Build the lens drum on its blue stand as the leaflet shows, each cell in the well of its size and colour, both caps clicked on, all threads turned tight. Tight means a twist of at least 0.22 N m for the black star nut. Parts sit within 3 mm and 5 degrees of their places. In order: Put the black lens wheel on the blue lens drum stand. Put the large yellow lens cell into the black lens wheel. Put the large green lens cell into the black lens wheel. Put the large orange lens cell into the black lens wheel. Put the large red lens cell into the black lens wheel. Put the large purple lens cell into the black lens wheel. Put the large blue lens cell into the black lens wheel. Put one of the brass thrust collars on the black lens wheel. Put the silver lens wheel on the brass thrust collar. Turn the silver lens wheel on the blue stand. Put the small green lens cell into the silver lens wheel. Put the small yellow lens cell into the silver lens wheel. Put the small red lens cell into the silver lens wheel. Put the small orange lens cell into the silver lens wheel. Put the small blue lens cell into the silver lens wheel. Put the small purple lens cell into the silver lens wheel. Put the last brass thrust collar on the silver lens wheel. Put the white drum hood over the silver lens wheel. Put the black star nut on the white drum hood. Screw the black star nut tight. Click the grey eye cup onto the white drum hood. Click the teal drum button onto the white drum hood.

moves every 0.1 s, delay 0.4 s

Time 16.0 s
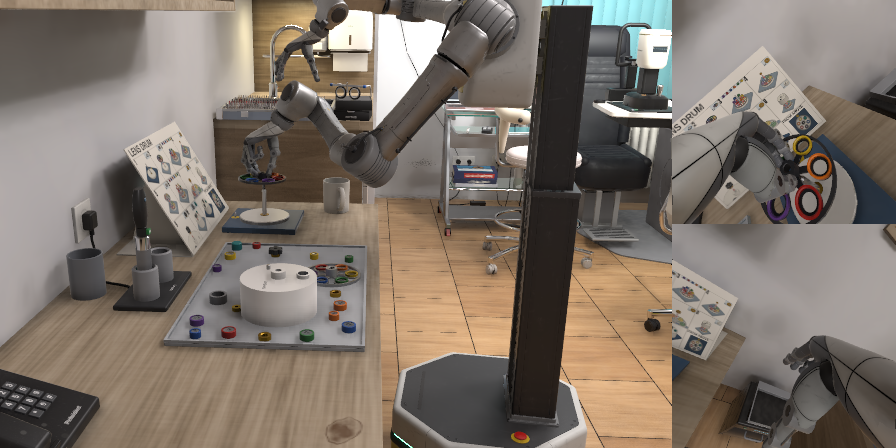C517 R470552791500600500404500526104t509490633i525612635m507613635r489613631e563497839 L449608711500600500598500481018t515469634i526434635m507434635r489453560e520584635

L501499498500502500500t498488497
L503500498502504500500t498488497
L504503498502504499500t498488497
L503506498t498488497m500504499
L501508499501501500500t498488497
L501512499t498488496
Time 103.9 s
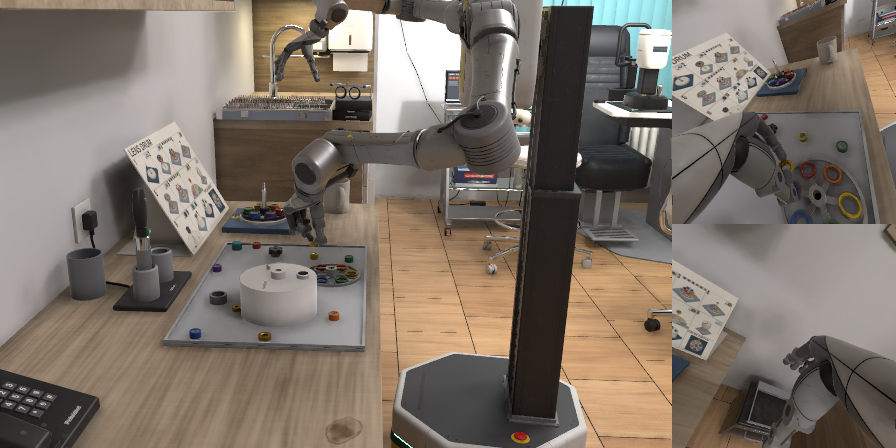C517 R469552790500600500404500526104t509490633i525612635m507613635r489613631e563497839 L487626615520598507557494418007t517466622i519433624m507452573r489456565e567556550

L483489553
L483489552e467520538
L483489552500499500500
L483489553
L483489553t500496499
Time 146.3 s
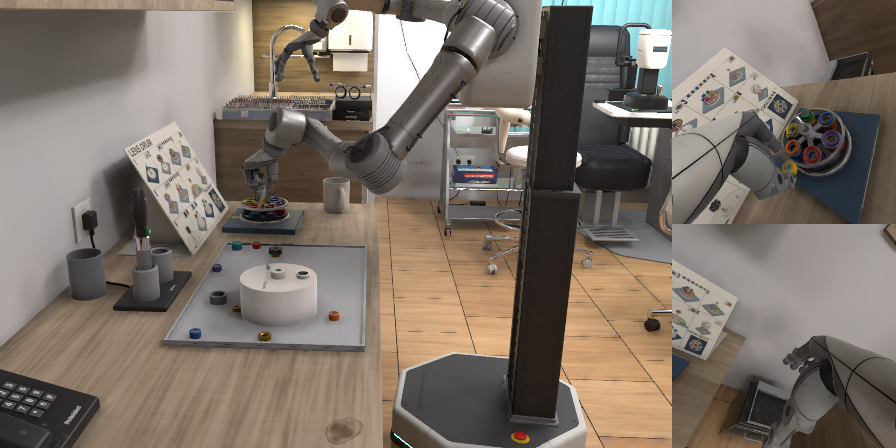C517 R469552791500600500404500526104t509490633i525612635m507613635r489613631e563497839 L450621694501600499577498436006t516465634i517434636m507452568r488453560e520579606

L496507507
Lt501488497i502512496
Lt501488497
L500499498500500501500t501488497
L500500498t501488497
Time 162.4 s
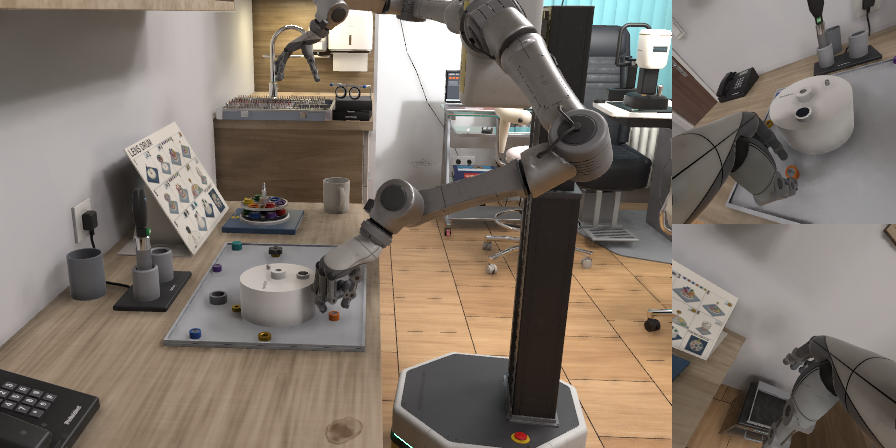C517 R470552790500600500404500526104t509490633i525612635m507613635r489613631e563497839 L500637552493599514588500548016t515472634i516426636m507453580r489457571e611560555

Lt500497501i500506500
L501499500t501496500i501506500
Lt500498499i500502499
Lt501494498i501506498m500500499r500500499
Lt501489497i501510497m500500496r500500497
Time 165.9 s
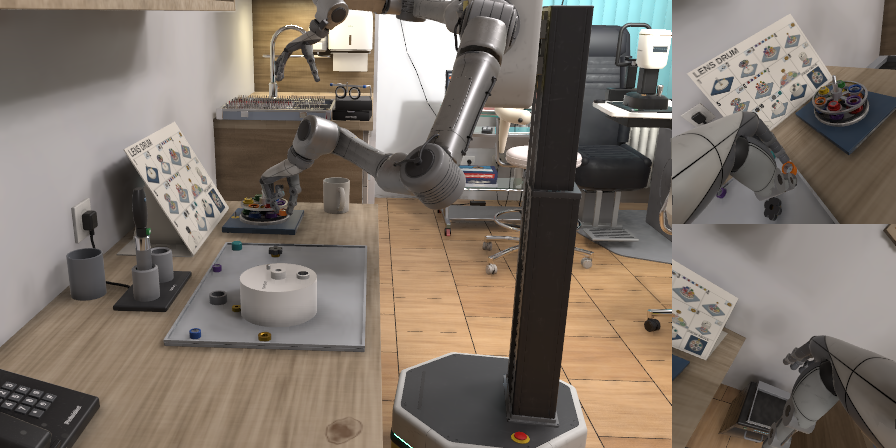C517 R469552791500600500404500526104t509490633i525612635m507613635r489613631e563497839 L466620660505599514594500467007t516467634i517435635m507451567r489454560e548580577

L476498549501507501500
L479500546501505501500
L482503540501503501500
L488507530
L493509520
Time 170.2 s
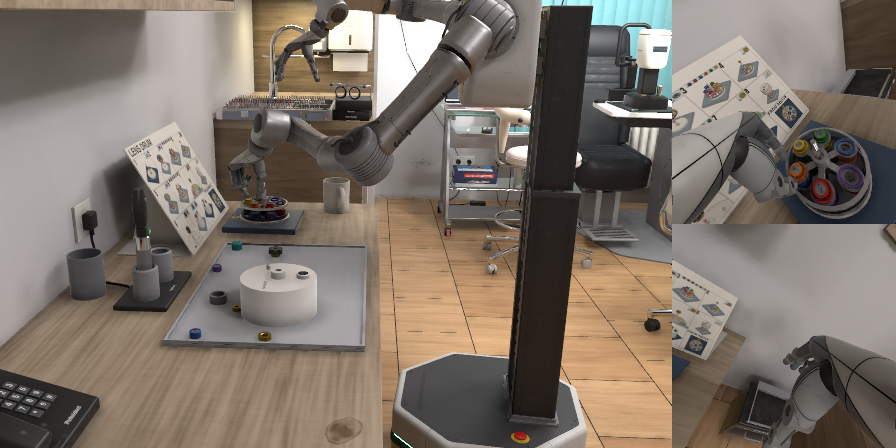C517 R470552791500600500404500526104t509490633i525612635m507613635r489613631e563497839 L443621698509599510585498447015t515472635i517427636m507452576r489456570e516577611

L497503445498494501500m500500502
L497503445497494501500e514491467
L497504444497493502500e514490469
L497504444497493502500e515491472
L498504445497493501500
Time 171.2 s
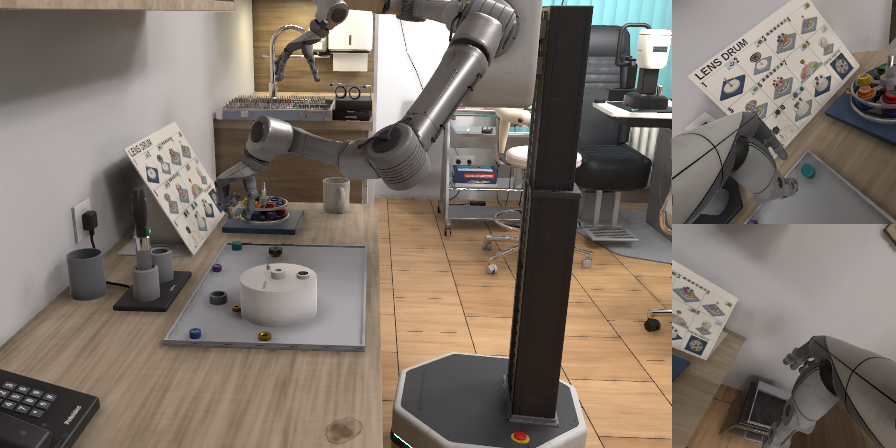C517 R470552791500600500404500526104t509490633i525612635m507613635r489613631e563497839 L441621645504600505593498464017t515473635i517426636m507453580r489456571e532570577

L497503446496491501500
L497503445496492501500
L497504445496492501500
L496503445496492502500
L497503446496492501500
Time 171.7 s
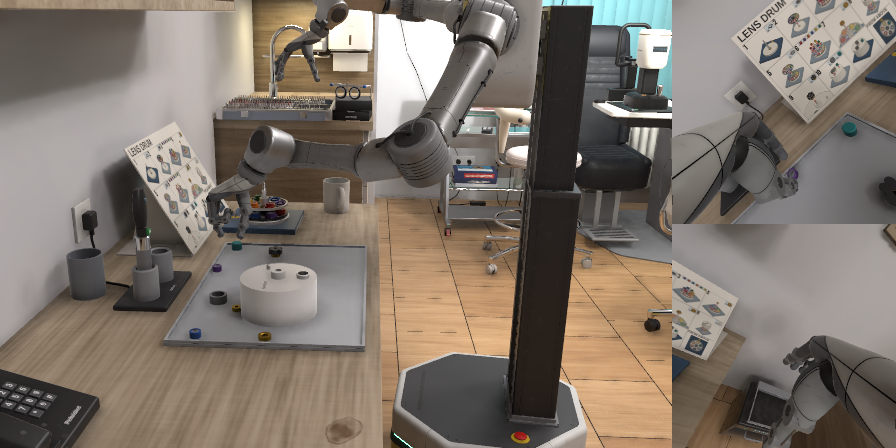C517 R470552791500600500404500526104t509490633i525612635m507613635r489613631e563497839 L440623619501600499597499477017t515473635i517426636m507453580r489456571e541566567

L497503445496493501500e504489490
L497504446496493501500
L496503445496493501500
L496503445497493501500
L496502445497494501500
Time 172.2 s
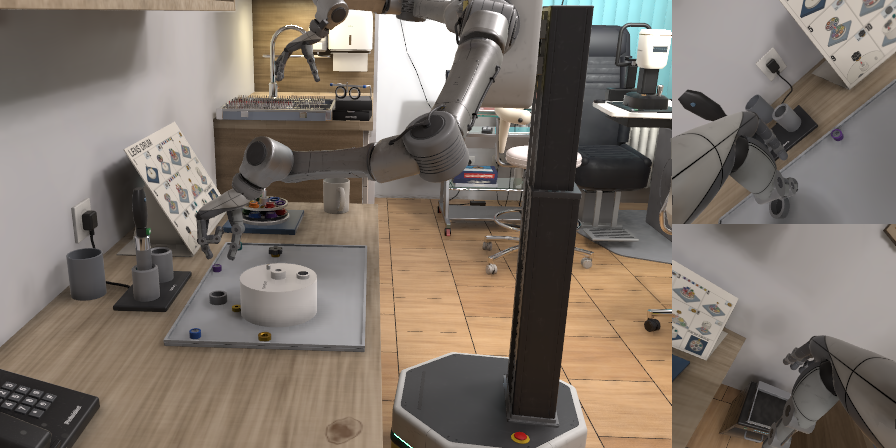C517 R470552790500600500404500526104t509490633i525612635m507613635r489613631e563497839 L439625588500600492600499493017t515473635i517426636m507453580r489456571e547561560

L497504446497495501500
L497504447497495501500
L498506450
L498507457498498500500
L499510468
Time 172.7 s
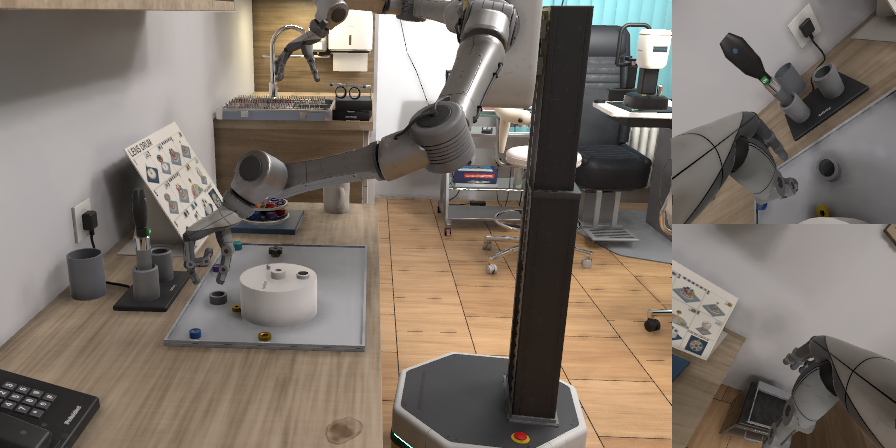C517 R469552790500600500404500526104t509490633i525612635m507613635r489613631e563497839 L438628559501599487600499505017t515473635i517426636m507453580r489456571e549556556

L499510480
L501507490
hold
L501498500
hold
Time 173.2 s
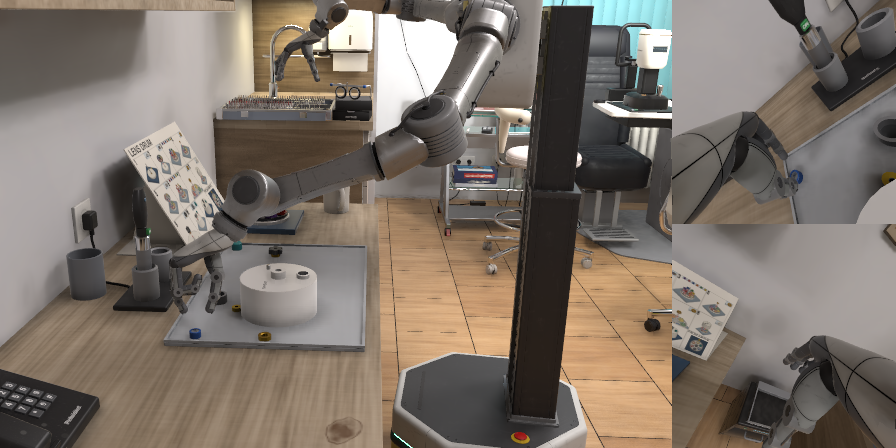C517 R469552790500600500404500526104t509490633i525612635m507613635r489613631e563497839 L438632535502599485600499510017t515473635i517426636m507453580r489456571e545554557

L501499501
L501505501
L500510501
L500512501
L501511501t501497500i500502500
L502507501t501493500i500506500
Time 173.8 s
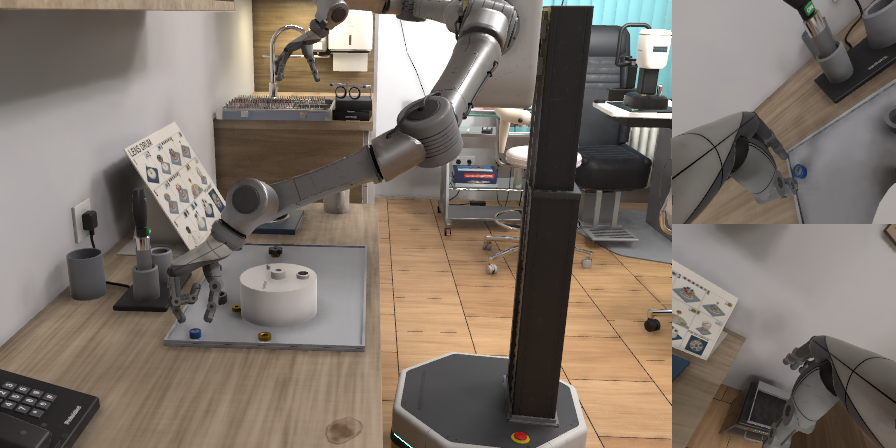C517 R470552790500600500404500526104t509490633i525612635m507613635r489613631e563497839 L438634532502599484600500510017t515473635i517426636m507453580r489456571e543554558

L501504501
Lt501494500i500506500
L501500501t501495500i500506500
Lt500498499i500503499
Lt501494498i501507498m500500499r500500499
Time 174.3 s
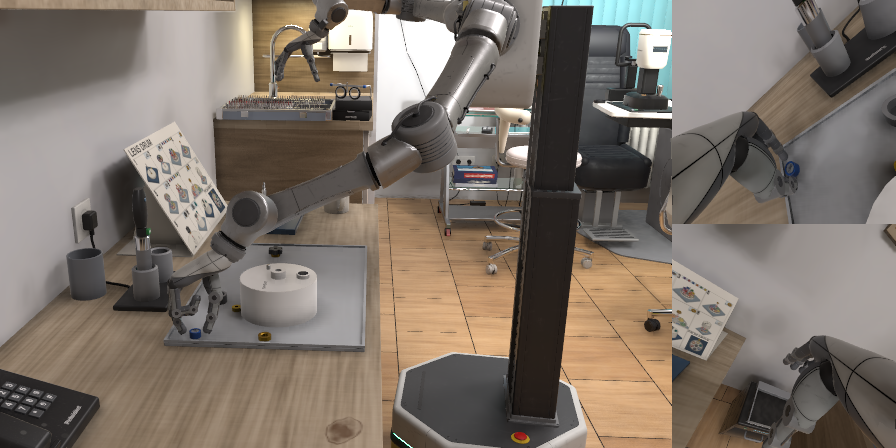C517 R469552790500600500404500526104t509490633i525612635m507613635r489613631e563497839 L437640533502599484600499510013t515470635i517428636m507453580r489456571e542557561

Lt501489496i502511496m500500496r500500497
Lt501487496i502511496
Lt501487496i502512496m500500497r500500497
L501498500t501488497m500500497r500500497
L501493501t501488497m500500497r500500497
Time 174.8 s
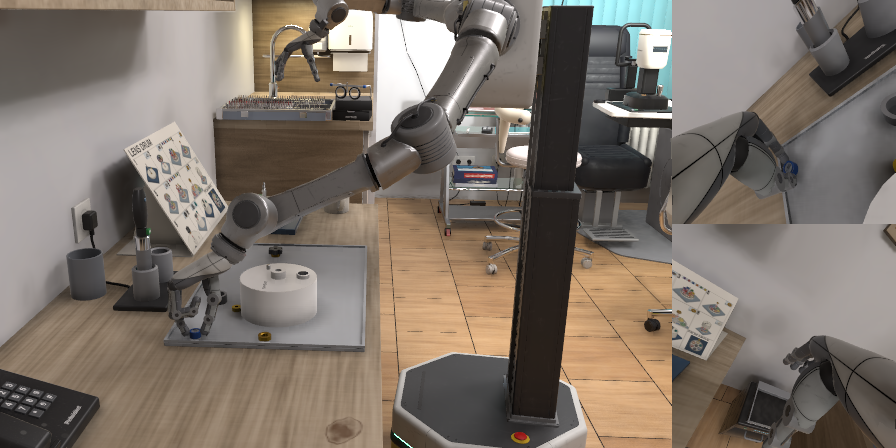C517 R469552790500600500404500526104t509490633i525612635m507613635r489613631e563497839 L437641533502599484600500510007t516466635i516433636m507453580r489456571e541558561

L502485504t501488497m500500497r500499497
L504478512t501488497m500500497r500499497
L506475525t501488497m500500497r500499497
L508475536501502500500t501488496m500500497r500499497
L511477546501504500500t501488496m500500497e514493489
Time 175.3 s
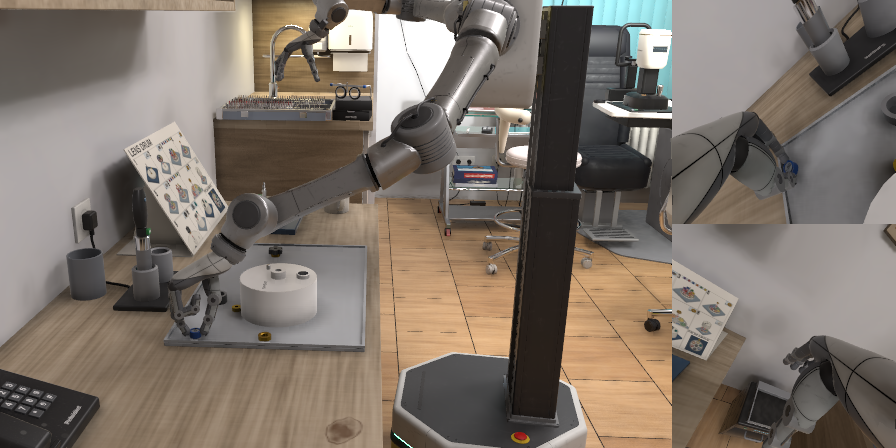C517 R469552790500600500404500526104t509490633i525612635m507613635r489613631e563497839 L437640533502599484600500510006t516465634i517433635m507452574r489456566e541558561

L514478550500506500500t501488496m500499497r500499498
L515481552500506499500t501488497
L516483553501507499500t501488497
L516484553501507499500t501488497
L517486553501508499500t501488497
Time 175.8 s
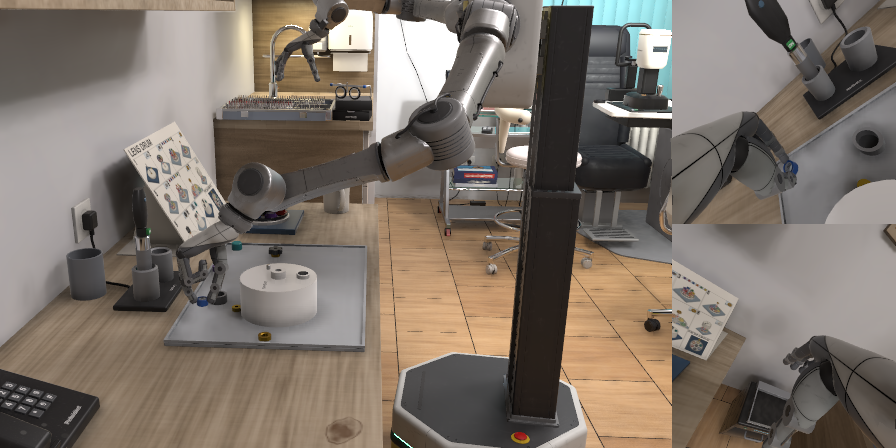C517 R470552790500600500404500526104t509490633i525612635m507613635r489613631e563497839 L439629546501599484600500507006t516465634i517433635m507452570r489454561e549554555

L517488554501508499500t501488497
L517490554501509499500t501488496
L517492554501509499500t501488496
L518494554501509499500t501488496
L518496554501510499500t501488497
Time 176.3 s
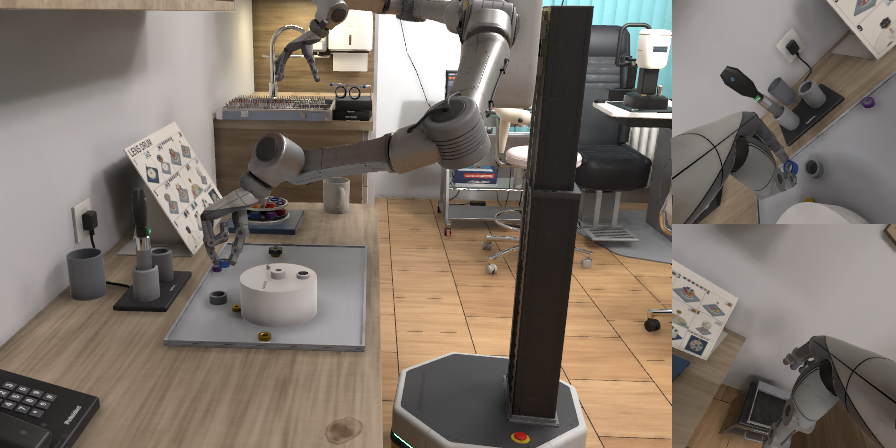C517 R469552790500600500404500526104t509490633i525612635m507613635r489613631e563497839 L446620573499599484600500496006t516465634i517433635m507451568r489454560e555554553

L517498554501510499500t501488497e490510511
L517501554501510499500t501488497e488512513
L516502554500510500500t501488497
L517505554500510500500t501488497
L516505554501510499500t501488496
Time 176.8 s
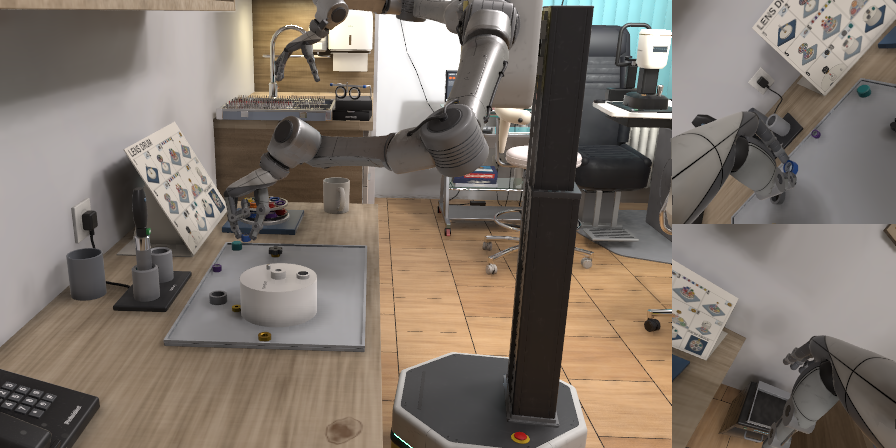C517 R469552790500600500404500526104t509490633i525612635m507613635r489613631e563497839 L452616598497599485598500482006t516465634i517433635m507451568r489454560e554558556

L516506553501511499500t501488496
L514505553500511500500t501488496
L514505554500510500500t501488497
L513503555501510499500t501488497
L512502555501510499500t501488497e480513531
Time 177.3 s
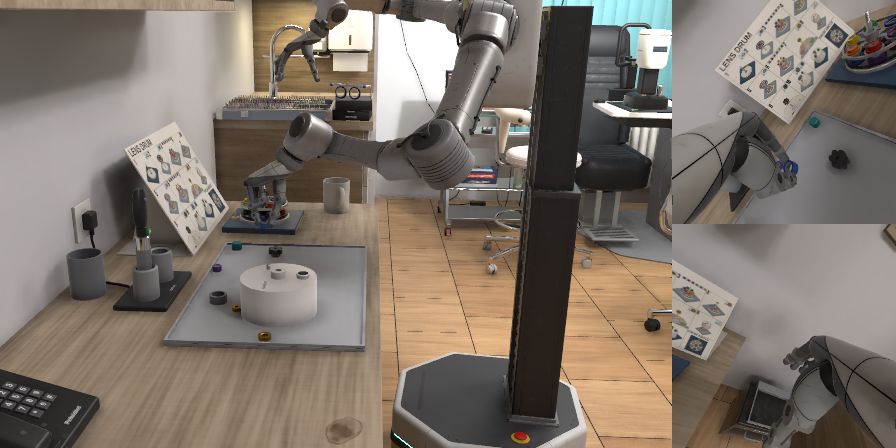C517 R469552791500600500404500526104t509490633i525612635m507613635r489613631e563497839 L459618626495599485594499465006t516465634i517433635m507451568r489454560e548567564

L511501554501509500500t501488497e480512532
L509500554501509500500t501488497
L508499554500508499500t501488496
L506498555500508499500t501488496
L503497555501508500500t501488496
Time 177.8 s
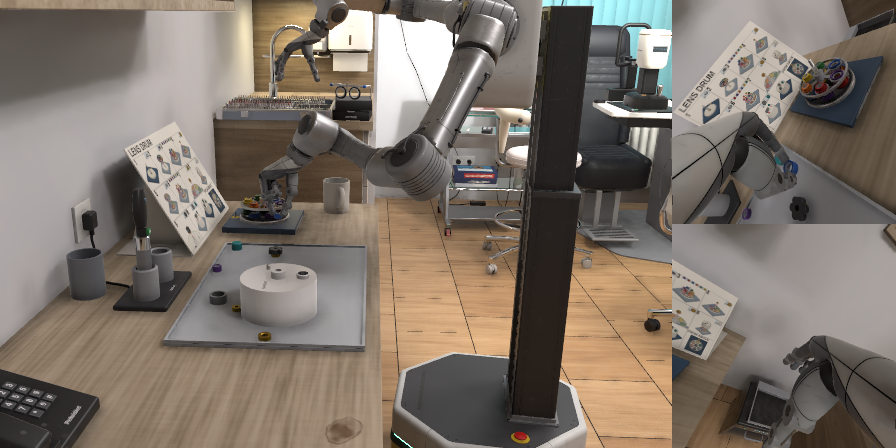C517 R470552791500600500404500526104t509490633i525612635m507613635r489613631e563497839 L465620658493599487585498447006t516465634i517433635m507451568r489454560e540576578

L500496554501507500500t501488497
L497495554501507500500t501488497
L493496554501506500500t501488497
L488498550501505501500t501488497e478494545
L484500544500503501500t501488496
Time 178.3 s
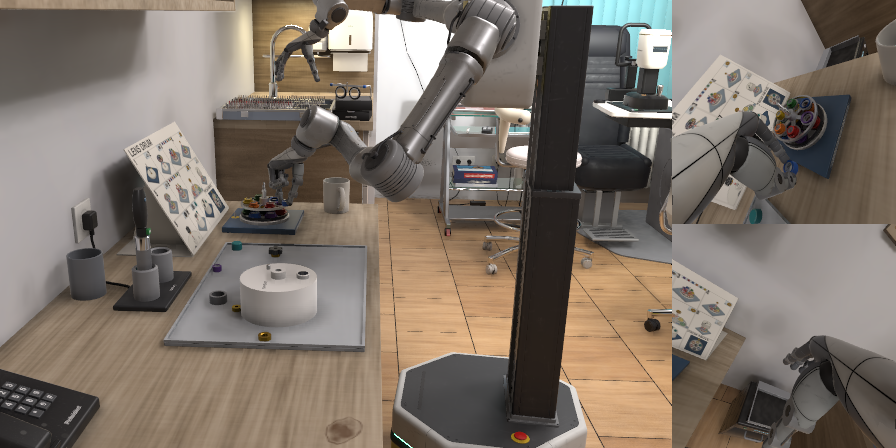C517 R469552791500600500404500526104t509490633i525612635m507613635r489613631e563497839 L467620686492599488576498435006t516465634i517433635m507451568r489454560e529581597

L483503534501502500500t501488496
L485506523501501500500t501488496
L490506511t501488497
L496504503t501488497
L500501499t501488497
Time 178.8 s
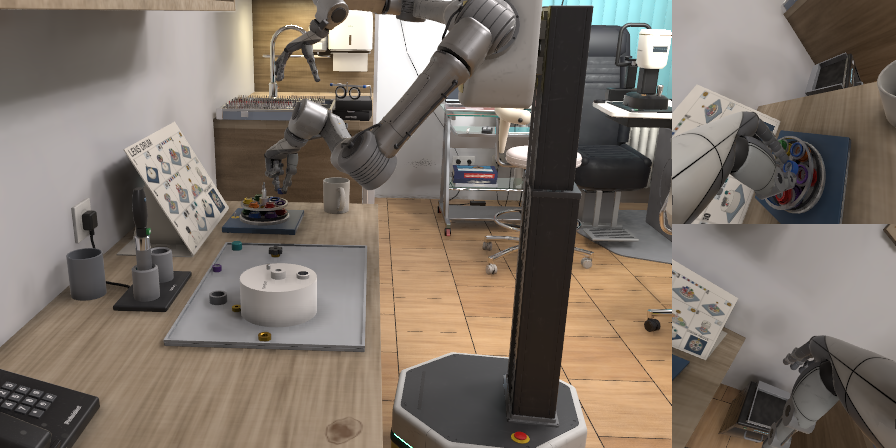C517 R470552791500600500404500526104t509490633i525612635m507613635r489613631e563497839 L461620713491599488569498428006t516465634i517433635m507451568r489454560e517580620

Lt501488497
Lt501488496
L501501499500500501500t501488496
L500506500t501488496
L501508500500500501500t501488497
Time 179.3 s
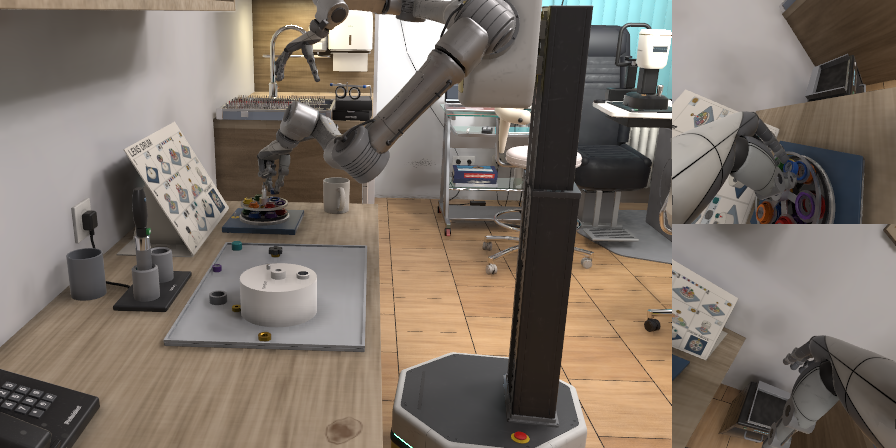C517 R470552791500600500404500526104t509490633i525612635m507613635r489613631e563497839 L456622720491599489569498427006t516465634i517433635m507451568r489454560e515579627

L501508499t501488497
L501507499t501488497
L500505499t501488497
L500503499t501488497
L500501498t501488496
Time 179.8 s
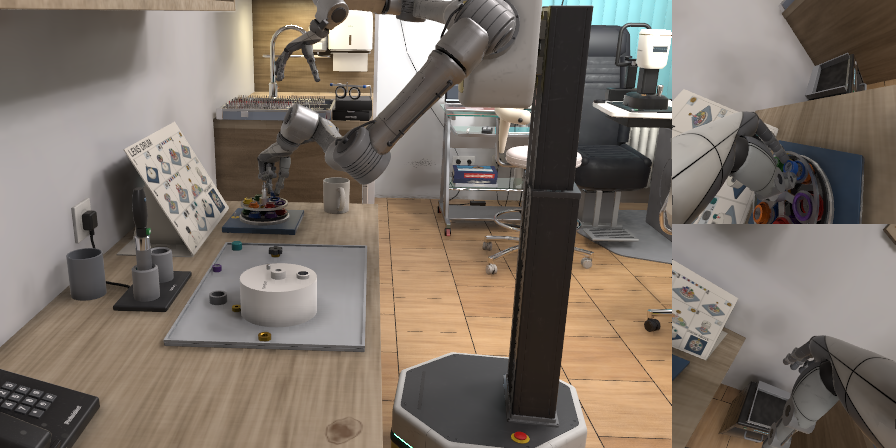C517 R470552791500600500404500526104t509490633i525612635m507613635r489613631e563497839 L456624720490599489568498427006t516465634i517433635m507451568r489454560e516580627

Lt501488496
L501499499t501488496
Lt500494499i501506499
Lt500500501i500501500
Li500499500
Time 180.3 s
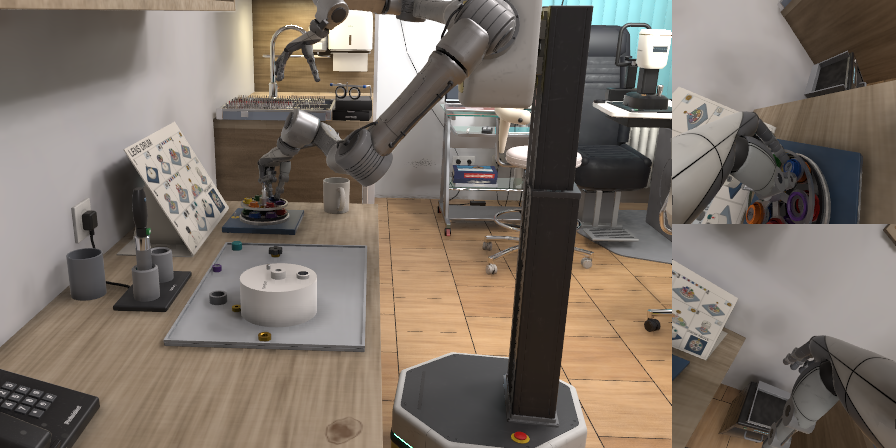C517 R470552791500600500404500526104t509490633i525612635m507613635r489613631e563497839 L456627720490599489568499427006t516465634i517433635m507451568r489454560e516581628

L500498499t500500499
Lt500500499i500499499
Lt500501499
Lt499504500i500496500
hold
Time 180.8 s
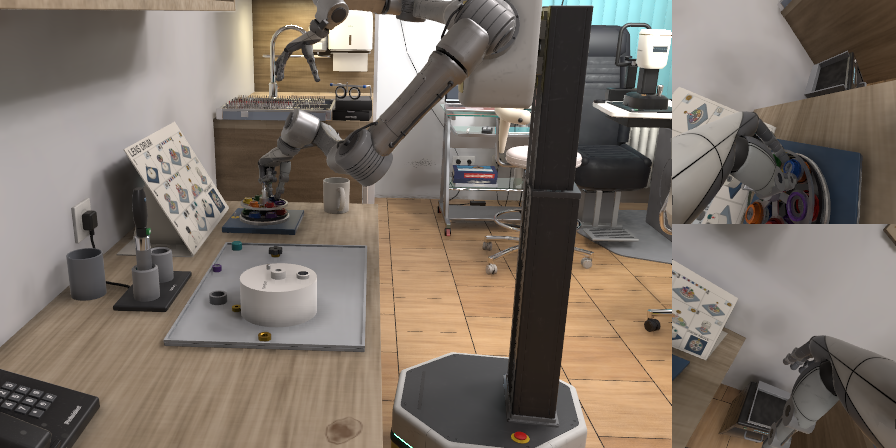C517 R470552791500600500404500526104t509490633i525612635m507613635r489613631e563497839 L456627720490599489569499427008t516466635i517432636m507451568r489454560e517581628

Li500498500m500501503r500501503
L502493498m500502507r500502506
L503482497m500502508r501503507
L506477490t500502500i500499501m499500507r500502507
L511480480499501500500m499500505
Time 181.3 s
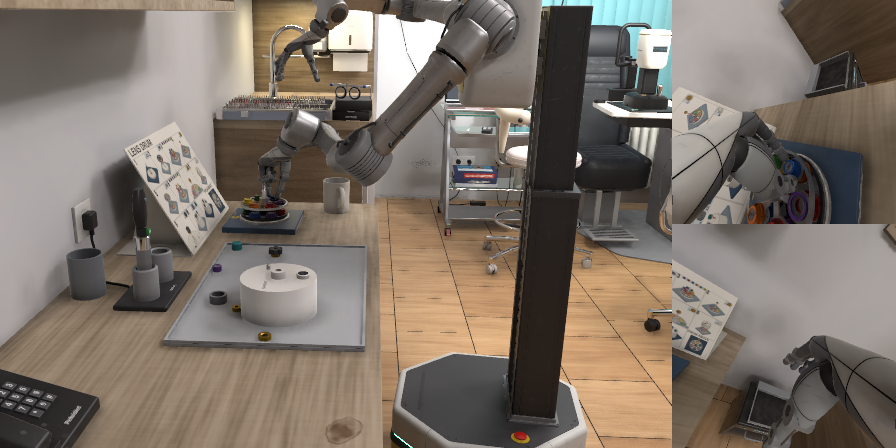C517 R470552791500600500404500526104t509490633i525612635m507613635r489613631e563497839 L456627720490599489569499427013t515470634i517428635m507451568r489454560e516581628

L514488468499504500500r500500503
L514494456500507500500i499500500m500500502
L509500446500509500500e507490444
L503504442500512499500
L495506442500513499500
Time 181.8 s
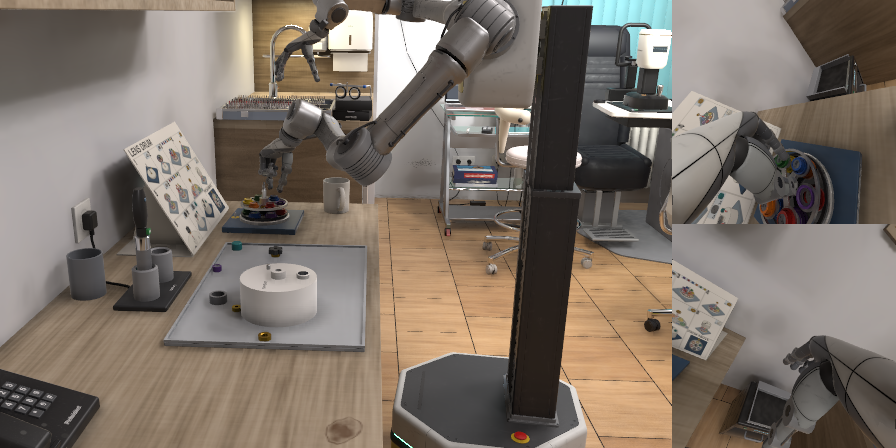C517 R470552791500600500404500526104t509490633i525612635m507613635r489613631e563497839 L458620717490599489568499427015t515472634i517427636m507453578r489457570e516580623

L489507443500514499500
L484506444501515500500
L481506445501516500500
L478507445500516499500
L476506446500516499500
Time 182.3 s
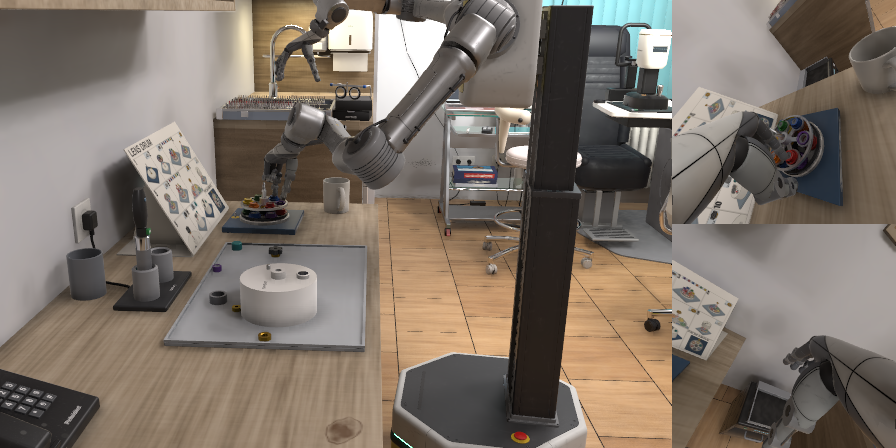C517 R470552791500600500404500526104t509490633i525612635m507613635r489613631e563497839 L462619691487599490555499416016t515472634i516426636m507454580r489457571e521574596

L475506447501516500500
L474505447501515500500
L473505447500514500500
L473504447500514500500
L475505449500513500500
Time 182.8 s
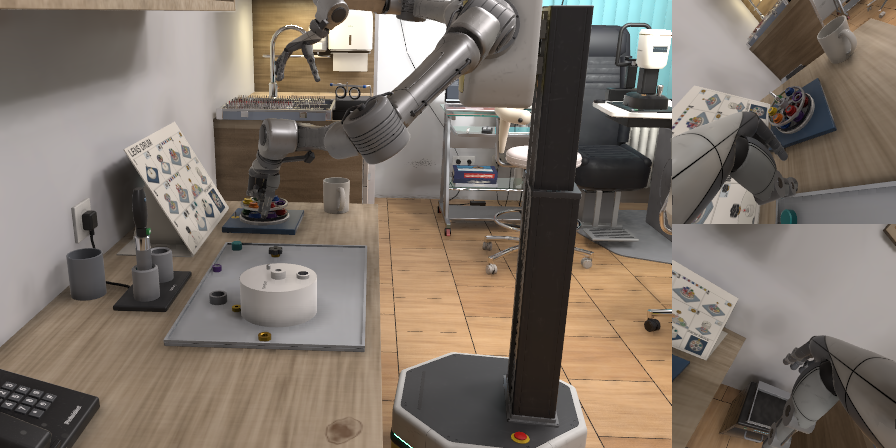C517 R470552791500600500404500526104t509490633i525612635m507613635r489613631e563497839 L453623664485599494529499404016t515472634i516426636m507453580r489457571e520555575

L476505448500511500500
L480507451500509499500
L483509454499506500500
L488512464499503500500
L493514474
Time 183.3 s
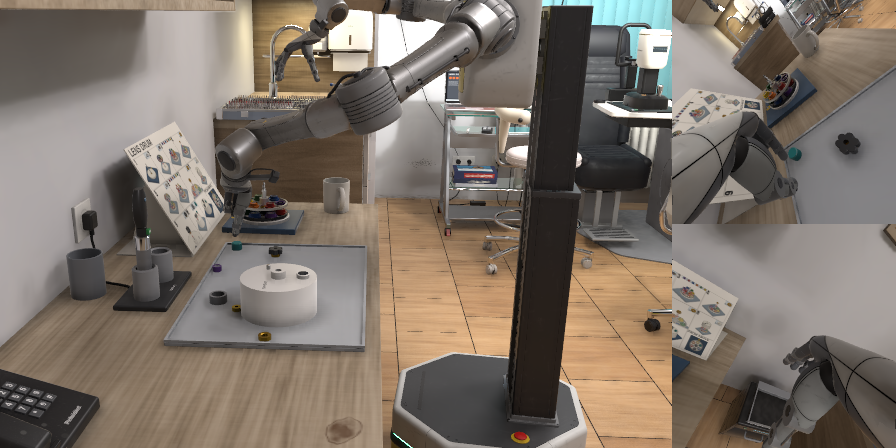C517 R469552791500600500404500526104t509490633i525612635m507613635r489613631e563497839 L440627637484599500503500400016t515472634i516426636m507453580r489457571e516542571

L497512486
L500505494499500500500
L501500499
hold
hold
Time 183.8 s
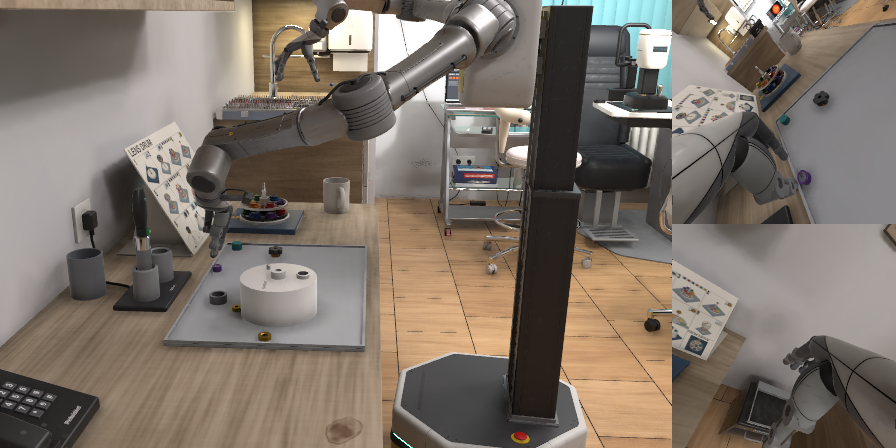C517 R469552790500600500404500526104t509490633i525612635m507613635r489613631e563497839 L433632616484599502493501400016t515472634i516426636m507453580r489457571e514546575

hold
hold
L501499501
hold
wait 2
L502504502
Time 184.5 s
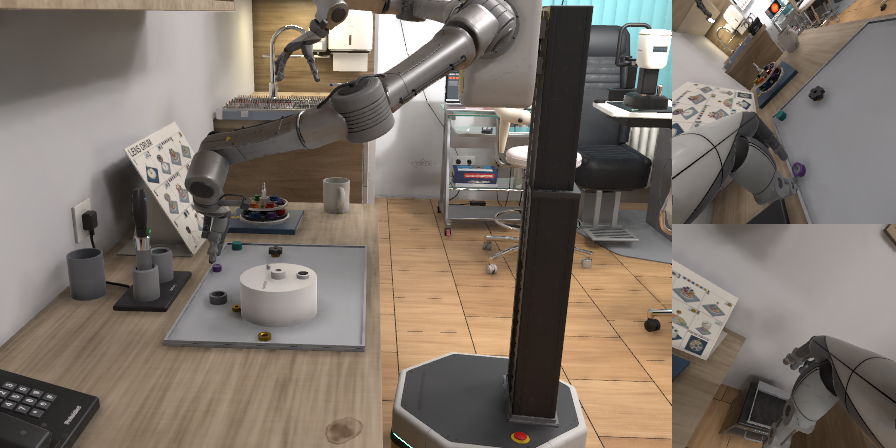C517 R469552791500600500404500526104t509490633i525612635m507613635r489613631e563497839 L433634614485599501493500400016t515472634i516426636m507453580r489457571e514547576

L503510503
L503513502
L502511501t500498500i500504500
L501508501t501495500i500507500
L501504500t501495500i501507499
L501501500t501495500i501508499
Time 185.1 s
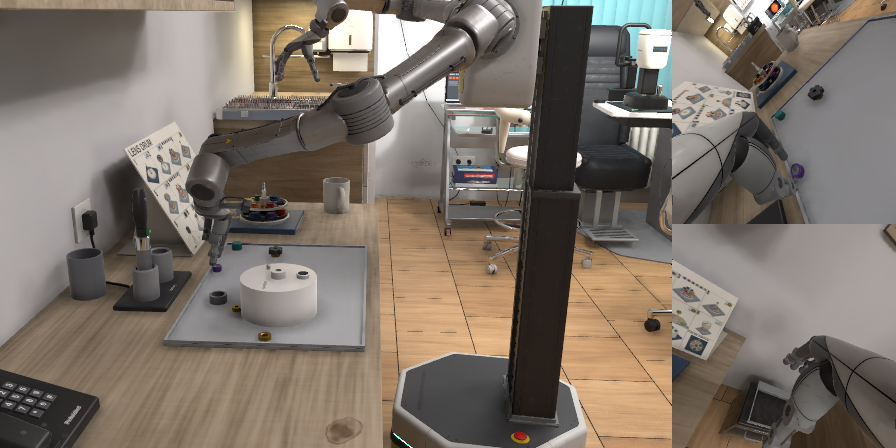C517 R470552791500600500404500526104t509490633i525612635m507613635r489613631e563497839 L433636615485599501493500400016t515472634i516426636m507453580r489457571e514548578

Lt501496500i501506500
Lt500497499i500504499
Lt501493497i501507497m500500498r500499498
Lt501488496i501511496m500500496r500500497
Lt501488497r500500497
